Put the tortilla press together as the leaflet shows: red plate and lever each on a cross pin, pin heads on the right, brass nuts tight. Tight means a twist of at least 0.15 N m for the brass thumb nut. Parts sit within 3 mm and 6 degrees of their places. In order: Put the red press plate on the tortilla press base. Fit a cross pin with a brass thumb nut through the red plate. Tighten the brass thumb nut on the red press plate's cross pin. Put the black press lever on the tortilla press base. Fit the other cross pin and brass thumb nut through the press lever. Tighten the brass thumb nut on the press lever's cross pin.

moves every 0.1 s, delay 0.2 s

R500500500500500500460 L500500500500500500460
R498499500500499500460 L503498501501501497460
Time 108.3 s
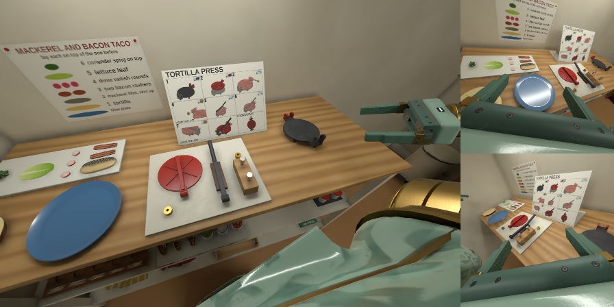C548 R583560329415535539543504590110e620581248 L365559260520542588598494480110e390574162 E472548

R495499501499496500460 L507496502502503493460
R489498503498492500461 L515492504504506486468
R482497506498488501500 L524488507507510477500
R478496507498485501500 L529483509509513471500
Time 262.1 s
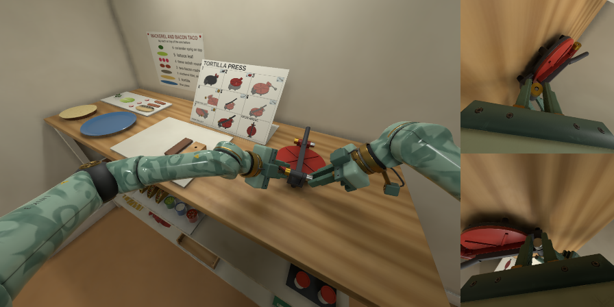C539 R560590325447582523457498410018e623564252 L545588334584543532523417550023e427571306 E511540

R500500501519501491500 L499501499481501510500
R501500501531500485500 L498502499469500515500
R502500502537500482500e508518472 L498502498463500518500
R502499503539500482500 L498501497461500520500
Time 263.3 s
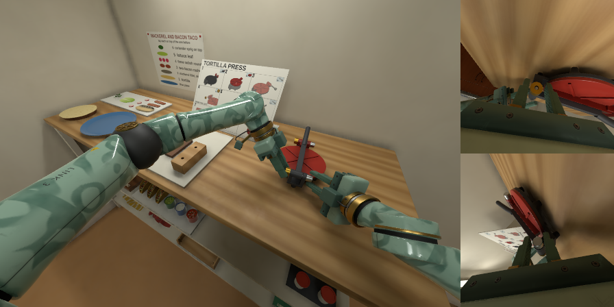C539 R560588327480536591482590461025e622585228 L544589332551577462543515589030e456548312 E511540

hold
hold
hold
R499500500493500504475 L499500501508499496470
R499500500484500508500 L500500501517499492500
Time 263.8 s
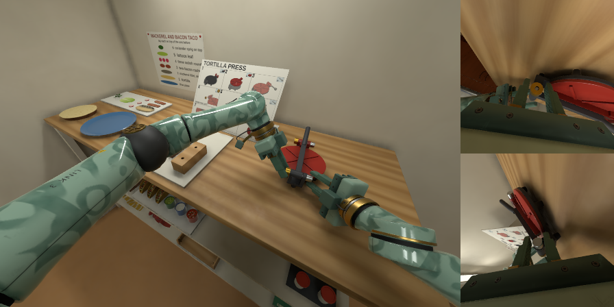C539 R560588327480534592482591463025e622586227 L544590332549577459544519588030e458548311 E511540

R499501499473500513500 L499500502527500487500
R499502499465500517500 L500499503535500484500
R499502498461500518500 L500499503539500482500
R498502498460500519500 L500498503540501481500
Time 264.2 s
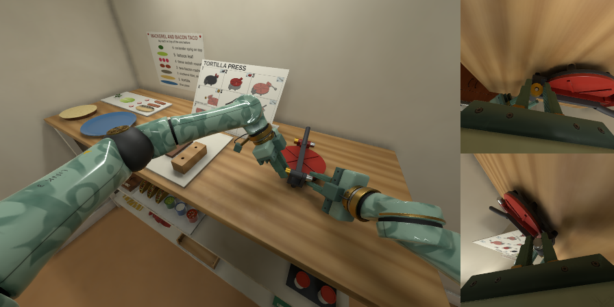C539 R560589327475552582473578443019e624580234 L545590333558578479543492590024e447550313 E511540

R498501498460501520500 L500498502539502481500
R498500497461502519500 L501497501538502482500e478555480
R498499498468502515500 L500497500532502485500
R499498499479501511510 L499497499523501489510
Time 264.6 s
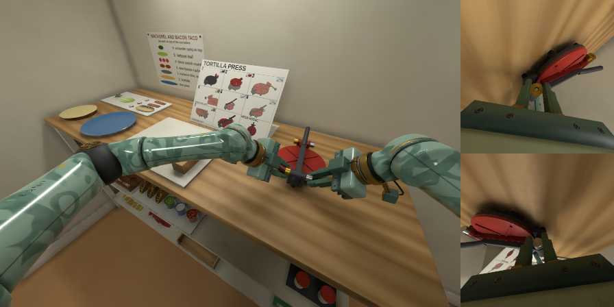C539 R560590326455580541459522411019e624569248 L545589334578558521532433567023e430561311 E511540

R499499500495501503507 L499498499507501497507
R500499501510502495500 L498500498491501505500
R501501501524501489500 L499502499476501512500
R502501502535501484500 L498503499465500517500e516449522
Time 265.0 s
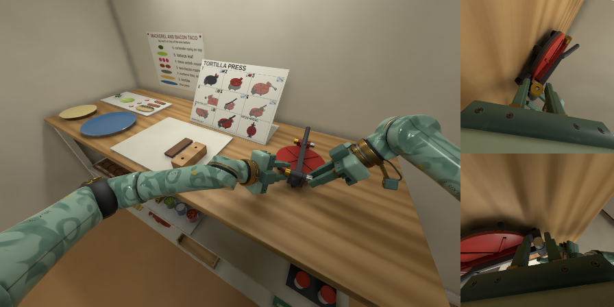C539 R559590325443581515458487410027e621565254 L545588334586536536519411541030e426577303 E511540

R502499502540501481500 L498501498460500520500
R501498502541500480500e503525469 L498500496459500520500
R501497502541500481500 L499499496459501520500
R501497502539500482500 L500500496461501519500
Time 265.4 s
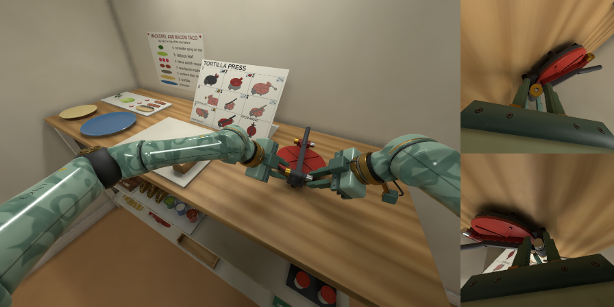C539 R560590326462576552460537416026e625570244 L544590334575565512536445575030e432558311 E511540

R501497501533500484500 L501499496467501515500
R500498500525500488474 L501499496476500511470
R499499499509501496500 L500499498492500504500
R500501500492501504500 L501500500508500497500
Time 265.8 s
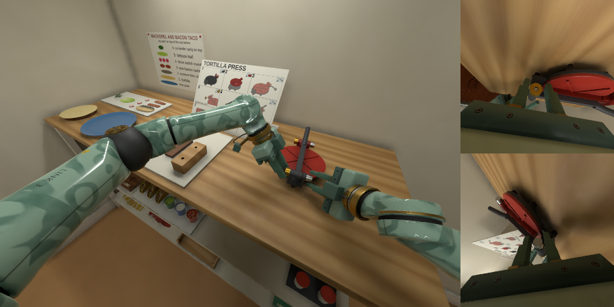C539 R560589327478544587477584451026e623582231 L544590333554578470544504590030e451549313 E511540

R500502500478500511500 L501501502522500490500
R499503499468500516500 L501500502533500485500
R499503499461500519500 L501500503539500482500
R499502498460501520500 L501500503539501481500
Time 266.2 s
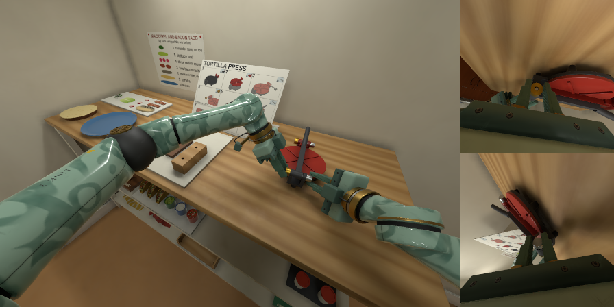C539 R560589327476549584475581446019e624581233 L544590333557579475544497590023e449550313 E511540

R498502498460501519500 L501499503539502481500
R498501497460501519500 L502498501539502482500e476551483
R498500498465501517500 L501497501535501484500
R498499498474501513500 L501497500527501488500
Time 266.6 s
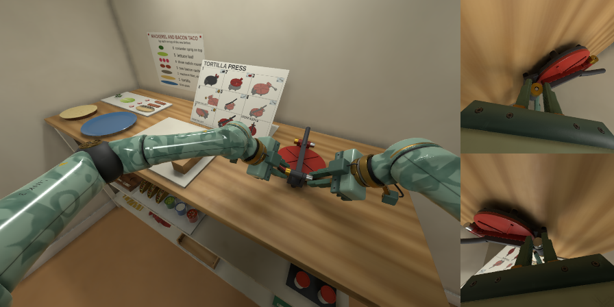C539 R560590326458579545459528413019e624569247 L545589334578560518533437570023e431559311 E511540

R499499499489501506510 L500498499513501495510
R500499501505501498507 L499499498496501502507
R501500501520501491500 L499501499481500510500
R501501502532500485500 L498502499468500516500e514453520
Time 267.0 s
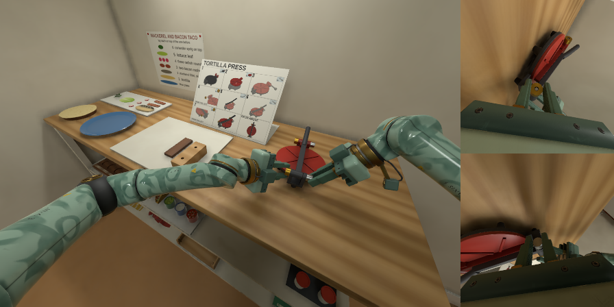C539 R560589325443581514458486410021e621565254 L545588334586536536520411541032e426576304 E511540

R502500502539500481500 L498502498461500519500
R502498502541501480500e505524469 L498501497459500520500
R501497502541500481500 L499500496459500520500
R501497503540500482500 L500500496460501519500
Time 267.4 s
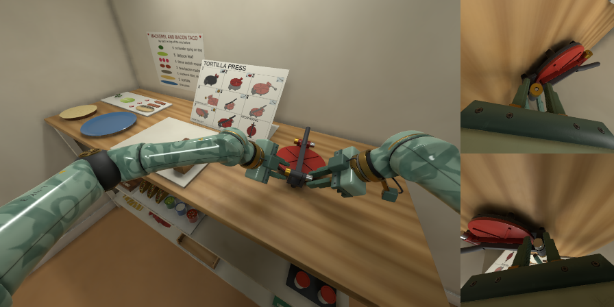C539 R560590326460578548459532415026e625570245 L544590334576563515535441573031e431560311 E511540

R500497501536500484500 L500499496465501517500
R500497500527500487500 L500499496473501513500
R500498500515501493474 L500499497486500507469
R500501500500501500500 L501500499501500500500
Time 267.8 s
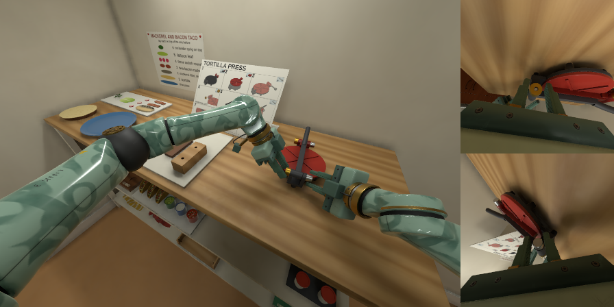C539 R560589327477546586476582449026e624582232 L544590333555579472544501590031e450549313 E511540

R500501500486500507500 L500501501514500493500
R499502499475500512500 L500501502525500488500
R499502499469500515500 L500500503532500485500
R499502499467500516500 L500499503534500484500
